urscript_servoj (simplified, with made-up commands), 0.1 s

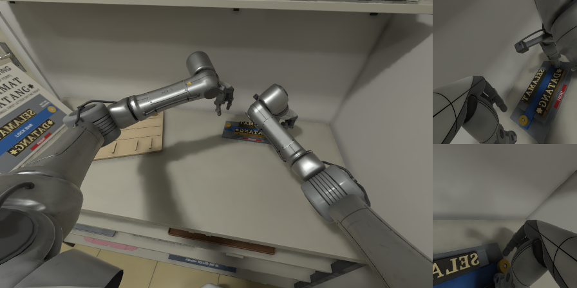R joints 62 1 -36 50 1 -92 82, 805 -47 836, 0 0 -100, 75 -66 0, 21, tips 15 26 134, 16 79 136, 7 47 80, -11 43 71. L joints 57 48 -48 97 53 -70 34, 752 195 928, 0 0 -100, -93 36 0, 23, tips 14 -23 134, 17 -79 135, 7 -47 80, -11 -44 71. Torso joints 670. Base. Head 18 45. Camera 135 26 1371, 67 22 -71, 31 -95 0
right: servoj([1.0738, 0.0148, -0.6256, 0.8807, 0.0260, -1.6032, 1.4262])
right: rq_move(204)
right: set_thumb([0.015, 0.026, 0.134])
right: set_index([0.016, 0.079, 0.136])
right: set_middle([0.007, 0.047, 0.080])
right: set_ring([-0.011, 0.043, 0.071])
left: servoj([0.9984, 0.8330, -0.8358, 1.6985, 0.9324, -1.2182, 0.5956])
left: rq_move(198)
left: set_thumb([0.014, -0.023, 0.134])
left: set_index([0.017, -0.079, 0.135])
left: set_middle([0.007, -0.047, 0.080])
left: set_ring([-0.011, -0.044, 0.071])
set_torso([0.670])
set_base([0.000, 0.000, 0.0000])
set_head([0.3157, 0.7854])

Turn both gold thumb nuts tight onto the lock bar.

right: servoj([1.0712, 0.0135, -0.6252, 0.8909, 0.0251, -1.6115, 1.4250])
right: rq_move(169)
right: set_thumb([0.013, 0.011, 0.135])
right: set_middle([0.007, 0.047, 0.081])
left: servoj([0.9982, 0.8339, -0.8353, 1.6998, 0.9326, -1.2184, 0.5959])
left: set_thumb([0.014, -0.024, 0.134])
left: set_index([0.017, -0.078, 0.136])
set_base([0.000, 0.000, -0.0003])
